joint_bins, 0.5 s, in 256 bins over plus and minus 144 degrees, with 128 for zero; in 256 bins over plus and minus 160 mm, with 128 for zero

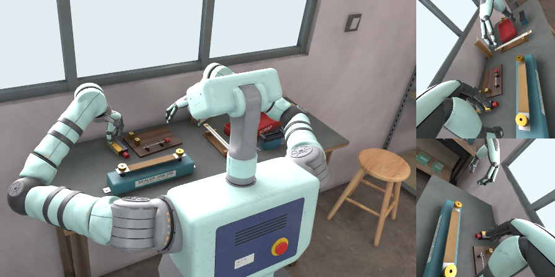R joints 75 53 -39 103 111 -93 34, 520 -102 1062, 0 0 -100, 57 82 0, 81, tips 13 -10 103, 18 89 104, 3 90 105. L joints 68 52 -28 107 108 -104 45, 517 135 1063, 0 0 -100, -69 72 0, 34, tips 13 -19 104, 18 -64 105, 4 -67 105. Torso joints 228. Base. Camera -503 450 1787, 70 -45 -56, -49 -87 9

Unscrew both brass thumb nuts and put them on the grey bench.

128 128 128 128 128 128 128 255 128 128 128 128 128 128 128 128 128 130 125 127 125 130 128 122 121 128 128 128 128 129 128 128 128 128 128 128 128 128
